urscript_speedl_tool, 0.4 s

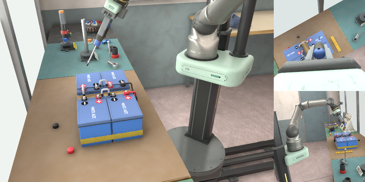R -124 241 862, -48 87 9, 19 0 98, 31. Camera 1312, 0 50 87, 100 1 0

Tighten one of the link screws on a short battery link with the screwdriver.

speedl(in_tool([-0.065, -0.194, -0.085, 0.23, -1.10, -0.96]), a=5)
rq_move(253)
